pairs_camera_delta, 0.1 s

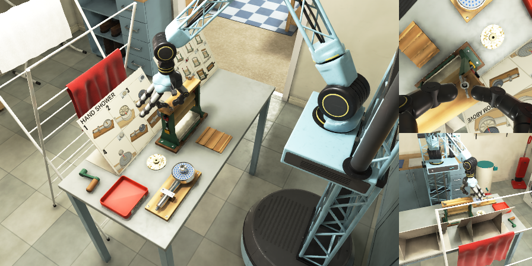R -124 -115 1361, 1 69 72, -95 22 -20, 18, tips 0 -24 158, 30 121 160, 0 18 159, -30 124 157. Camera 1160, 0 -69 -73

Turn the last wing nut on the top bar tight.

position x=+0 y=+11 z=+11 rotation rx=+0.0 ry=+3.5 rz=+3.6 grip=-2 thumb thumb_x=+0 thumb_y=+2 thumb_z=+0 index index_x=+0 index_y=+3 index_z=-3 middle middle_x=+0 middle_y=+0 middle_z=+0 ring ring_x=+0 ring_y=+1 ring_z=+0
